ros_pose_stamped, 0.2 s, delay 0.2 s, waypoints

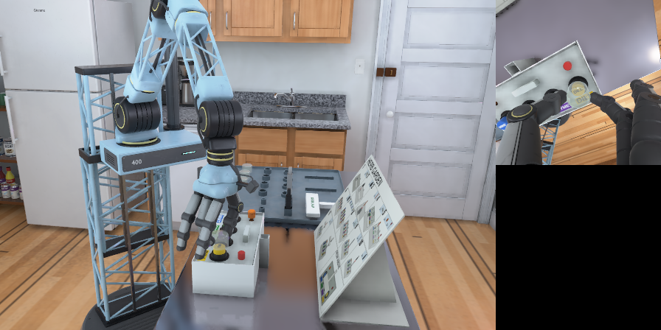R 764 -86 1060, 1 -3 -100, 31 -95 4, 39, tips 0 -32 176, 30 100 175, 0 30 177, -30 96 176. Camera 1557 -573 1538, -77 55 -31, 58 81 1
pose: {position: {x: 0.7638, y: -0.0860, z: 1.0603}, orientation: {x: 0.987, y: 0.157, z: 0.003, w: 0.018}}
gripper: {position: 0.0387}
thumb: {thumb_x: 0.0000, thumb_y: -0.0321, thumb_z: 0.1755}
index: {index_x: 0.0303, index_y: 0.0998, index_z: 0.1747}
middle: {middle_x: 0.0000, middle_y: 0.0299, middle_z: 0.1775}
ring: {ring_x: -0.0303, ring_y: 0.0957, ring_z: 0.1756}

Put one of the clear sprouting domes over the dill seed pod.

pose: {position: {x: 0.7643, y: -0.0868, z: 1.0358}, orientation: {x: 0.987, y: 0.158, z: 0.004, w: 0.019}}
gripper: {position: 0.0418}
thumb: {thumb_x: 0.0000, thumb_y: -0.0341, thumb_z: 0.1756}
index: {index_x: 0.0303, index_y: 0.0996, index_z: 0.1748}
middle: {middle_x: 0.0000, middle_y: 0.0311, middle_z: 0.1776}
ring: {ring_x: -0.0303, ring_y: 0.0953, ring_z: 0.1758}
